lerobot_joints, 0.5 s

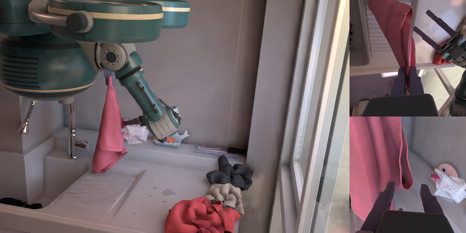R joints 4 34 -14 86 103 -50 -81, 386 -125 222, 48 80 -36, 86 -51 0, 42. L joints 91 -14 -71 21 98 -105 49, 362 -45 378, -35 -26 -90, 21 -96 20, 5. Torso joints 782. Camera -1011 -579 734, 93 19 -31, 22 -97 6
{"right_j1.pos": 4.5, "right_j2.pos": 34.3, "right_j3.pos": -14.1, "right_j4.pos": 86.1, "right_j5.pos": 102.6, "right_j6.pos": -50.1, "right_j7.pos": -80.8, "right_grip.pos": 53, "left_j1.pos": 91.0, "left_j2.pos": -14.1, "left_j3.pos": -71.0, "left_j4.pos": 20.6, "left_j5.pos": 98.2, "left_j6.pos": -105.2, "left_j7.pos": 49.0, "left_grip.pos": 6, "t1.pos": 781.7}

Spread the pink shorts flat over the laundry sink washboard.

{"right_j1.pos": 4.5, "right_j2.pos": 34.2, "right_j3.pos": -14.1, "right_j4.pos": 86.1, "right_j5.pos": 102.6, "right_j6.pos": -50.2, "right_j7.pos": -80.9, "right_grip.pos": 53, "left_j1.pos": 91.1, "left_j2.pos": -14.0, "left_j3.pos": -70.9, "left_j4.pos": 20.5, "left_j5.pos": 98.3, "left_j6.pos": -105.2, "left_j7.pos": 48.9, "left_grip.pos": 0, "t1.pos": 781.8}
